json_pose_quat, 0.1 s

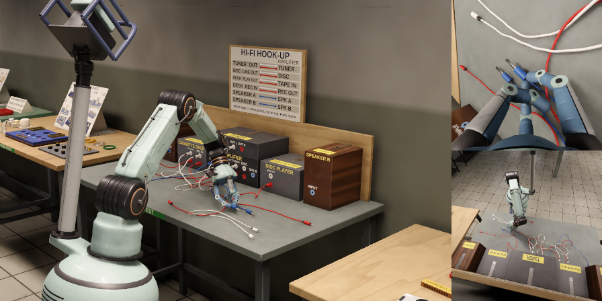R 477 75 28, -15 -55 -82, 22 79 -57, 15, tips 0 28 102, 9 3 143, -9 3 143. Base. Camera -931 -1426 745, 66 72 -24, 74 -68 0
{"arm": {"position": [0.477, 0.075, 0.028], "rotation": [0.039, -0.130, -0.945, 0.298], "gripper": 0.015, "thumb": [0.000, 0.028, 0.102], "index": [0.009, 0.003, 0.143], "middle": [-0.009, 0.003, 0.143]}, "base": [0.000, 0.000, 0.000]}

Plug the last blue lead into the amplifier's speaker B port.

{"arm": {"position": [0.477, 0.075, 0.030], "rotation": [0.039, -0.130, -0.945, 0.299], "gripper": 0.000, "index": [-0.001, 0.002, 0.138], "middle": [0.001, 0.002, 0.138]}}
